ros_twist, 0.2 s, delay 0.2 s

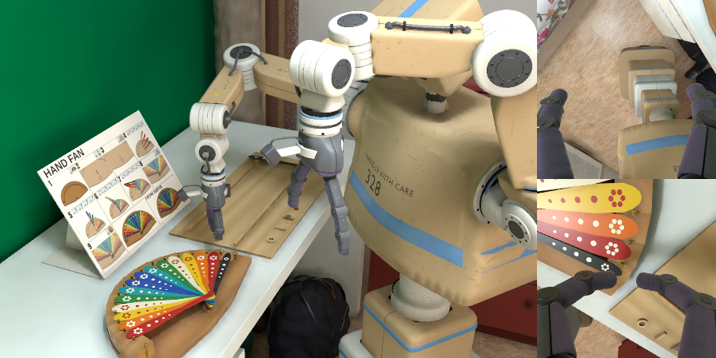R 316 -409 805, 1 0 -100, -16 -99 0, 18, tips 0 -18 130, 0 17 131. L 373 167 1168, 0 0 -100, 0 -100 0, 126, tips 0 75 146, 0 -74 147. Base. Camera 814 900 1678, -39 -80 -46, -90 44 0

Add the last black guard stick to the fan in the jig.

right_twist: {linear: {x: -0.186, y: -0.201, z: -0.032}, angular: {x: 0.00, y: -0.03, z: -0.42}}
right_gripper: {position: 0.018}
right_thumb: {thumb_x: 0.000, thumb_y: 0.000, thumb_z: 0.000}
right_index: {index_x: 0.000, index_y: 0.000, index_z: 0.000}
left_twist: {linear: {x: 0.000, y: 0.000, z: 0.000}, angular: {x: 0.00, y: 0.00, z: 0.00}}
left_gripper: {position: 0.126}
left_thumb: {thumb_x: 0.000, thumb_y: 0.000, thumb_z: 0.000}
left_index: {index_x: 0.000, index_y: 0.000, index_z: 0.000}
cmd_vel: {linear: {x: 0.000, y: 0.000}, angular: {z: 0.00}}
